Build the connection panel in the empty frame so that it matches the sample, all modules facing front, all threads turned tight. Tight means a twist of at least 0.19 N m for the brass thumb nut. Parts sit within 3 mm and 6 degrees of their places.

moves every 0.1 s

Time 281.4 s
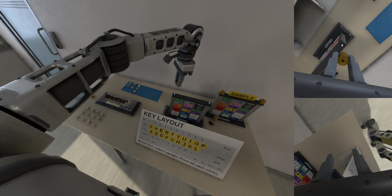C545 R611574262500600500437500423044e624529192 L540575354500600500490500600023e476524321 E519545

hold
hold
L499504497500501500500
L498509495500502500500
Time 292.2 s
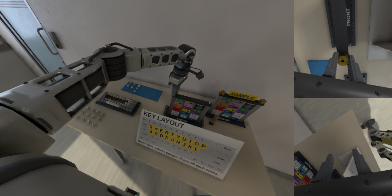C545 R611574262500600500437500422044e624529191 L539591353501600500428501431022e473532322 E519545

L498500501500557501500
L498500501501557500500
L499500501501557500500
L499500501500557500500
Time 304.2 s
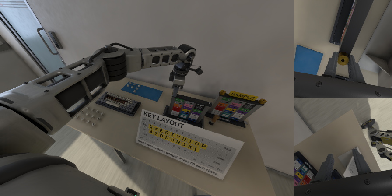C545 R611574262500600500437500422044e624529192 L539591353500600500463500407023e473532322 E519545

L498500500500557500500
L498500500500557500500
L498500501500557500500
L499500501501558500500
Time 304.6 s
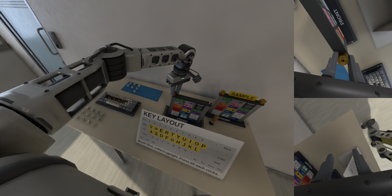C545 R611574262500600500437500422044e624529192 L538591353501600500406500466023e473532322 E519545

L499500501501558500500
L499500501500557500500
L499500501500557500500
L499500501500553500500
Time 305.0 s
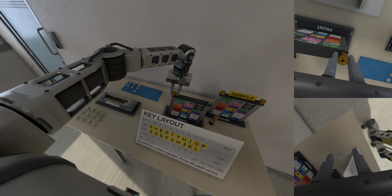C545 R611574262500600500437500422044e624529192 L538591353501600500412501548023e473532322 E519545

L500500501500534500500
hold
L500499501500502500500
hold
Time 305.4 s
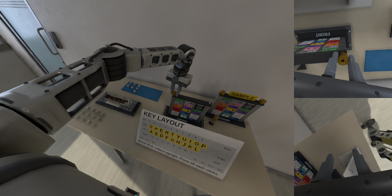C545 R611574262500600500437500422044e624529192 L538591353500600499424501565023e473532322 E519545

L500499501500496500510
L500499501501476500509
L500499500501455500500
L500500499500445500500
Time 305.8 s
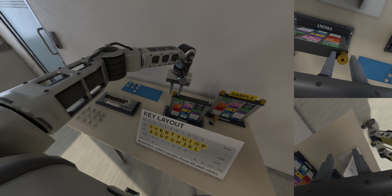C545 R611574262500600500437500422044e624529192 L538591353500600500404500526032e473532322 E519545

L500500500500443500500
L500501500500442500500
L500501500500442500500
L500500500500443499500
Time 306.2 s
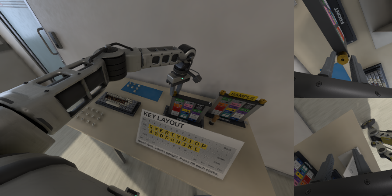C545 R611574262500600500437500422044e624529192 L538591353500600500417500444032e473532322 E519545

L500499500500443499500
L500500500500443500500
L500500500500443500500
L500500499500443500500
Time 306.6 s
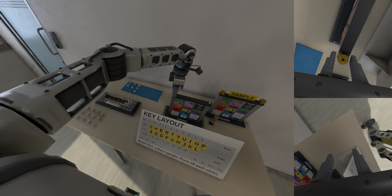C545 R611574262500600500437500422044e624529192 L538591353500600501486501401032e473532322 E519545

L500500500500442500500
L500500500500443500500
L500500500500443500500
L500500500500443500500
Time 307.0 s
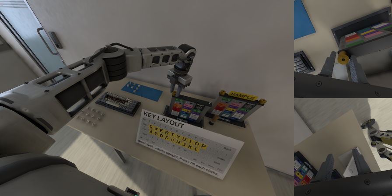C545 R611574262500600500437500422044e624529192 L538591353499600500565500424032e473532322 E519545

L500500500500442500500
L500500500500442500500
L500500500500443500500
L500500500500443500500
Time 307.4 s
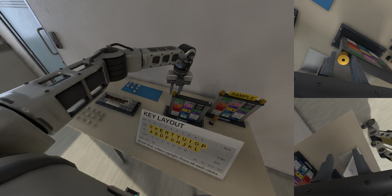C545 R611574262500600500437500422044e624529192 L538591353500600500600500499032e474532321 E519545

L500500500500443500500
L500500500500443500500
L500500500500443500500
L500500500500442500500
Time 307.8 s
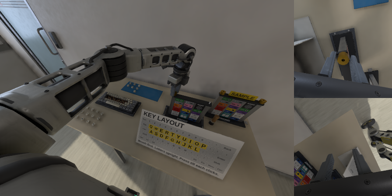C545 R611574262500600500437500422044e624529192 L538591353500600499567500574032e473533321 E519545

L500500500500442500500
L500500500500443500500
L500500500500447500500
L500500500500466500500
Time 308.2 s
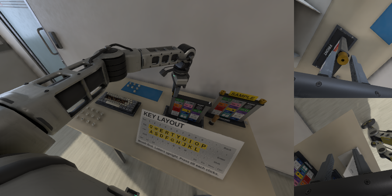C545 R611574262500600500437500422044e624529192 L538591353500600500494500600032e473533322 E519545

hold
hold
hold
L500500500500523500468
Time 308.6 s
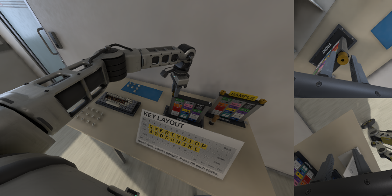C545 R611574262500600500437500422044e624529192 L538591353500600500493500600032e473533322 E519545

L500500500500546500500
L500500500500556500500
L500500500500557500500
L500500499500557500500
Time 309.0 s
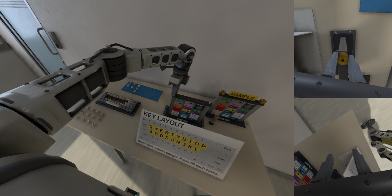C545 R611574262500600500437500422044e624529191 L538591353500600499568500573024e473533321 E519545

L500500499500556500500
L500500499500556500500
L500500499500557500500
L499500499500557500500
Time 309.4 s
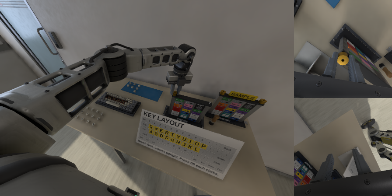C545 R611574262500600500437500422044e624529191 L538591353500600500600500498024e474532321 E519545

L499500499500556500500
L499500499500556500500
L499500499500557500500
L499500499500557500500
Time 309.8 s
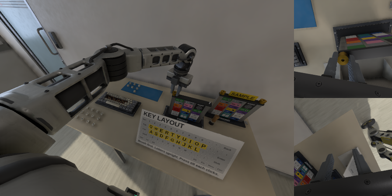C545 R611574262500600500437500422044e624529191 L538591353500600500566500425024e473532321 E519545

L499500499500556500500
L498500499500556500500
L498500500500557501500
L498500500500557501500
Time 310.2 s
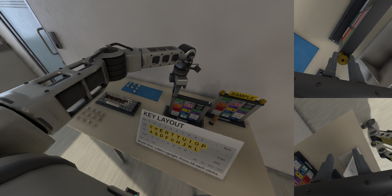C545 R611574262500600500437500422044e624529192 L539591353500600500488500401024e473532322 E519545

L498500500500556500500
L498500500500556500500
L499500500500558500500
L501500499501558500500
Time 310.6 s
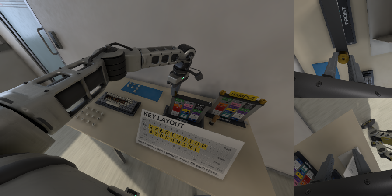C545 R611574262500600500437500422044e624529191 L538591353501600500418501442023e473532322 E519545

L500500499500557500500
L500500499500557500500
L500500499500554500500
L499500499500534500500
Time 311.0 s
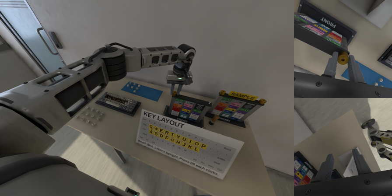C545 R611574262500600500437500422044e624529192 L538591353501600500401501516023e473532322 E519545

L499500500500513500500
hold
hold
L499500500500523500500
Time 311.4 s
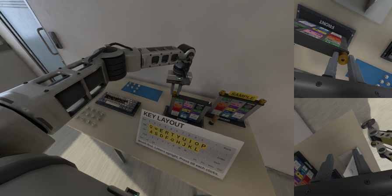C545 R611574262500600500437500422044e624529192 L538591353501600500403501523023e473532322 E519545

L499500500500543500500
L499500500500534500500
L499500500501514500500
hold
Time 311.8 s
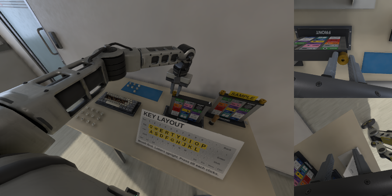C545 R611574262500600500437500422044e624529192 L538591353501600500419501558024e473532322 E519545

hold
L500500500500500501523
hold
hold
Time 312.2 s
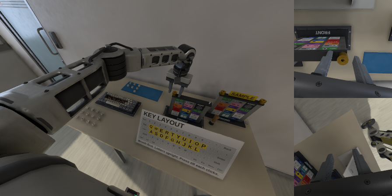C545 R611574262500600500437500422044e624529192 L538591353500600500419500558047e473532322 E519545

hold
L500499500
L500492500
L499484500500498500500
L497476501500488499500
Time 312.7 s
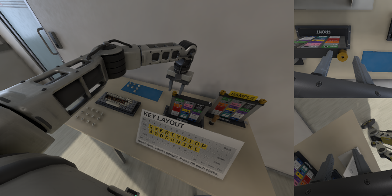C545 R611574262500600500437500422044e624529192 L538587353500600500417500556047e473530322 E519545

L492474501500477500500
L478482501499469500500
L464494502499464500500
L455502503500462500500
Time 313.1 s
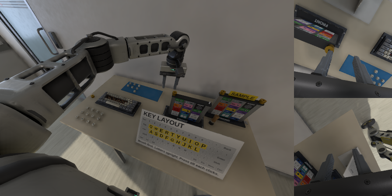C545 R611574262500600500437500422044e624529192 L527581353500600500401500512047e463527325 E519545

L452506503500462500500
L451509503500461500500
L450510503499461500500
L449511502499462500500
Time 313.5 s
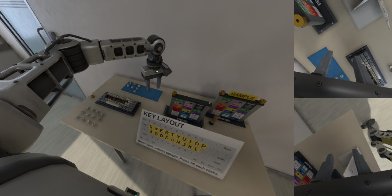C545 R611574262500600500437500422044e624529191 L505584355501600500410501456047e441528326 E519545

L449511502499462500500
L450510503500461501500
L450509503500461501500
L450510503500462500500
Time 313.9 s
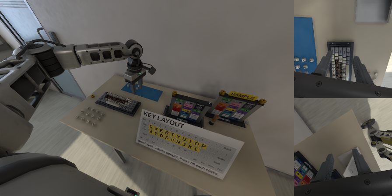C545 R611574262500600500437500423044e624529192 L483589356500600500449500414047e422530321 E519545

L449510503499462500500
L449510503499462500500e465499482
L450510503500462500500
L450510503500462500500
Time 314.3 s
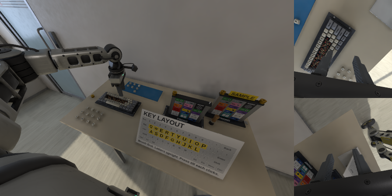C545 R611574262500600500437500423044e624529192 L462593357501600500503500400047e407531313 E519545

L450510503500462500500
L450510503500462500500
L450510503500462500500
L449509503500462501500
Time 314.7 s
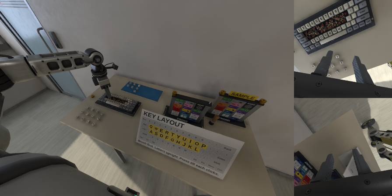C545 R611574262500600500437500423044e624529192 L443597358501600500551500414047e395532304 E519545

L449510503500462501500
L450510503500462500500
L450510503500462500500
L450509503500462500500
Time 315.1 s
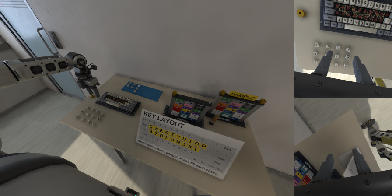C545 R611574262500600500437500422044e624529192 L418601359500600500593500462047e389532296 E519545

L449510503500462500500
L449510503500462500500
L450510503500462500500
L450510503500462500500
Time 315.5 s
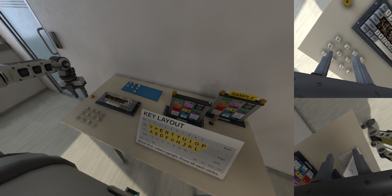C545 R611574262500600500437500422044e624529192 L396606361501600500598499519047e386533292 E519545

L450510503500463501500
L455509503500466501500
L462507502500471501500
L472505502501479500500e503499506
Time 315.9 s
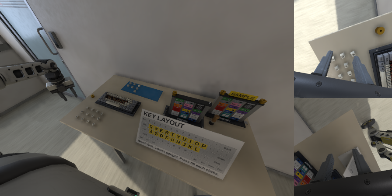C545 R611574262500600500437500422044e624529192 L378610361500600500579500562047e386534292 E519545

L482503501501487500500e502499504
L491501501500494501500
hold
hold
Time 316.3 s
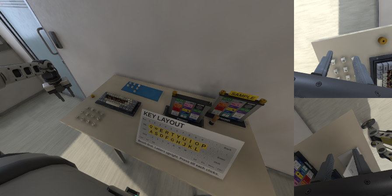C545 R611574262500600500437500423044e624529192 L374610362500600500573500568047e387534294 E519545

hold
hold
B509500497
B524500493
L501501502500500500500 B540500489
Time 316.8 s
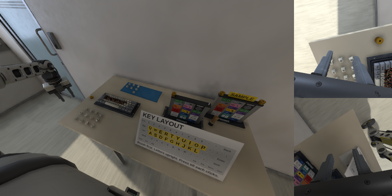C544 R611574262500600500437500423044e625529193 L374610362500600501573500568047e388534295 E519545

B548499487
B548499486
B540500489
B525500493
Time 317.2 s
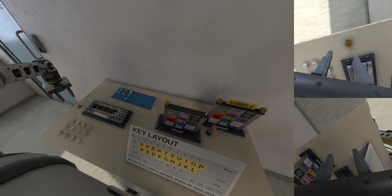C545 R611574262500600500437500422044e624529191 L374610362500600500573500568047e387534293 E519545

hold
hold
hold
hold
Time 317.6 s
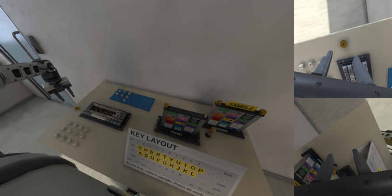C544 R611574262500600500437500423044e624529192 L374610362500600501573500568047e387534294 E519545

hold
hold
hold
L500505500
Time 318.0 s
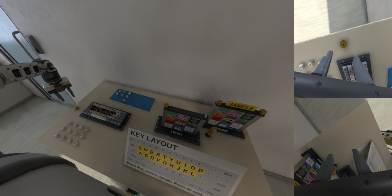C545 R611574262500600500437500422044e624529192 L374610362500600501573500568047e387534294 E519545

L501510501
L501517501
L501521500
L500518500
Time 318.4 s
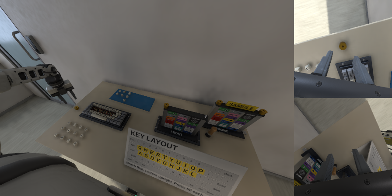C545 R611574262500600500437500422044e624529192 L375616362500600501573500568047e389536295 E519545

L500513500
hold
L500502500499500500500
hold
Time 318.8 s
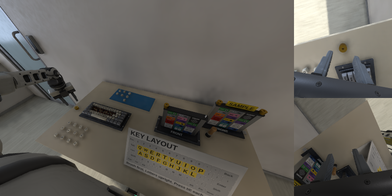C545 R611574262500600500437500422044e624529192 L375620362500600500573500568047e390538297 E519545

hold
L500508500
L501517500
L501528500
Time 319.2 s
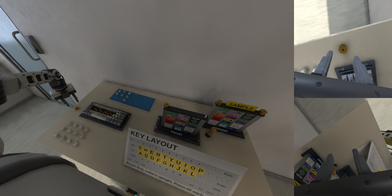C545 R611574262500600500437500422044e624529192 L375623362500600500573500568047e391539298 E519545

L500534500501500500500
L500529500
L500520500
L500510500
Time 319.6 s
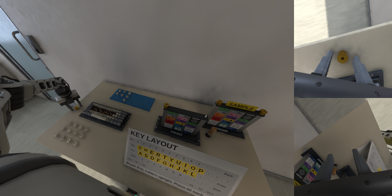C545 R611574262500600500437500422044e624529192 L375635362500600500573500568047e396547302 E519545

hold
hold
hold
L500500500500500500460
L500500500500500500460
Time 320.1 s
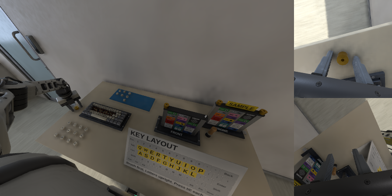C545 R611574262500600500437500423044e624529192 L375636362500600500573500568033e397547302 E519545

L500500500500500500467
hold
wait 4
L500496500
L500488500
